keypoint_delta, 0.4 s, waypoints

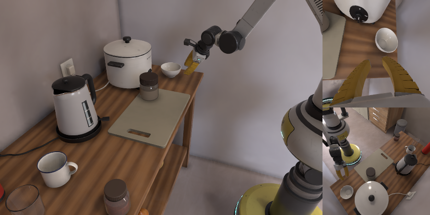R 138 553 1146, -33 83 45, 10 -44 89, 36. Camera 644, 0 57 82, 100 -1 0

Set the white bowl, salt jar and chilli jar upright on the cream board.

R488500504500498502498502494
